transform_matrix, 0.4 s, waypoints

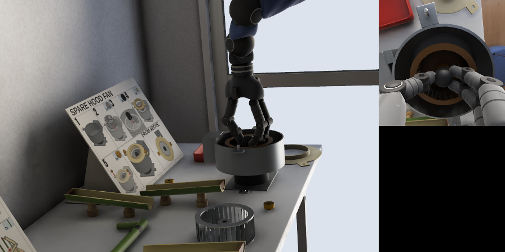R 731 -279 925, 0 0 -100, -99 12 0, 23, tips 0 -22 176, 15 24 178, -15 23 178. Base. Camera 38 1237 1412, 48 -84 -26, -87 -48 -9
matrix: -0.119 -0.993 -0.005 0.731 -0.993 0.119 -0.004 -0.279 0.005 0.004 -1.000 0.925; gripper: 0.023; thumb: 0.000 -0.022 0.176; index: 0.015 0.024 0.178; middle: -0.015 0.023 0.178
base: 0.000 0.000 0.000

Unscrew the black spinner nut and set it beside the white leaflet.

matrix: 0.637 -0.770 -0.005 0.730 -0.771 -0.637 -0.005 -0.278 0.001 0.007 -1.000 0.925; gripper: 0.008; thumb: 0.000 -0.010 0.172; index: 0.015 0.011 0.174; middle: -0.015 0.014 0.174
